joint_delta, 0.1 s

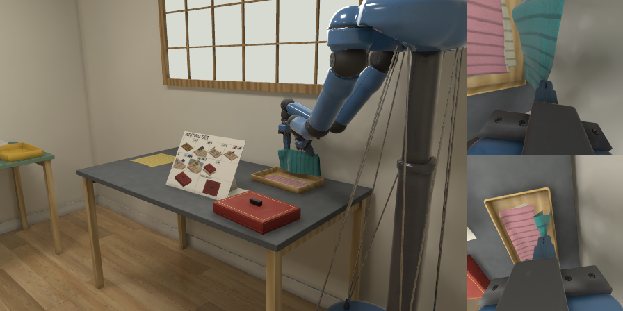R joints 17 30 77 0 -107 -5, 586 -375 175, 0 0 -100, -22 -98 0, 2. L joints -48 39 51 31 -69 30, 435 -345 160, -13 -59 -80, -17 -78 60, 2. Torso joints 770. Base. Camera -344 1499 654, 55 -80 -25, -83 -56 -2

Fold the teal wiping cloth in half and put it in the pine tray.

R500500500500500500499 L500499501501501499498 B500500500
